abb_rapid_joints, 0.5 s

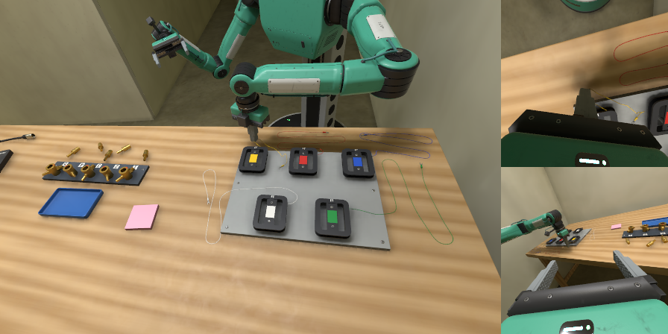R joints 25 26 9 114 -87 80 -27, 575 -229 185, 39 91 -16, 90 -41 -14, 110. L joints 84 44 -85 99 -94 92 66, 604 228 35, 0 1 -100, -20 98 1, 0. Torso joints 504. Camera 1005 723 586, -40 -55 -74, -71 70 -13
T_ROB_R: MoveAbsJ [24.9,25.6,9.0,113.9,-86.9,80.1,-27.1], vmax, fine, tool0;
T_ROB_R: g_MoveTo 110.0;
T_ROB_L: MoveAbsJ [84.2,44.4,-84.8,99.1,-94.3,91.9,65.8], vmax, fine, tool0;
T_ROB_L: g_MoveTo 0.0;
Set_torso [504.1];

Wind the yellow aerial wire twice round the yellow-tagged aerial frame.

T_ROB_L: MoveAbsJ [83.6,43.8,-84.1,98.9,-94.8,92.1,86.0], vmax, fine, tool0;
T_ROB_L: g_MoveTo 1.5;
